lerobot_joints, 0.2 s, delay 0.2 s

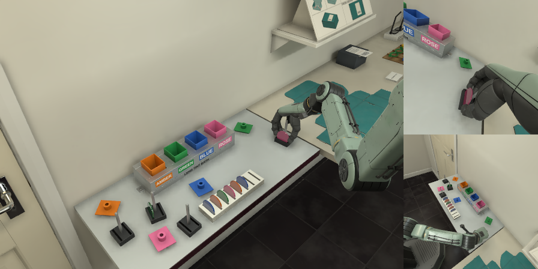R joints 48 15 82 27 -71 -39, 533 -348 41, 3 9 -100, 98 -19 1, 42, tips 20 26 149, 31 90 150, 8 82 149, -14 51 67. Torso joints 775. Base. Camera 34 570 843, 57 -54 -62, -71 -70 -4
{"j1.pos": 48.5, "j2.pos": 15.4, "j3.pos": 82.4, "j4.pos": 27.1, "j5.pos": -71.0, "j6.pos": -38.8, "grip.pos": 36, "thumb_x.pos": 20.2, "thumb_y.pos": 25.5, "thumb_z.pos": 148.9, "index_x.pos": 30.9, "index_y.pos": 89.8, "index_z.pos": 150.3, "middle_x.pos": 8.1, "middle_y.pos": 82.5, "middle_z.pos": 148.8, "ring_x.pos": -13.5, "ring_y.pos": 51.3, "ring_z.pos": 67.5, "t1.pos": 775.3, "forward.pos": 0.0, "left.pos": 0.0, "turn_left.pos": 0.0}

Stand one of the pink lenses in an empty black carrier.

{"j1.pos": 49.2, "j2.pos": 16.4, "j3.pos": 80.4, "j4.pos": 28.6, "j5.pos": -71.8, "j6.pos": -38.9, "grip.pos": 37, "thumb_x.pos": 20.3, "thumb_y.pos": 24.5, "thumb_z.pos": 148.9, "index_x.pos": 30.9, "index_y.pos": 90.8, "index_z.pos": 150.3, "middle_x.pos": 8.1, "middle_y.pos": 82.5, "middle_z.pos": 148.9, "ring_x.pos": -13.5, "ring_y.pos": 50.4, "ring_z.pos": 68.0, "t1.pos": 775.3, "forward.pos": 0.0, "left.pos": 0.0, "turn_left.pos": 0.0}
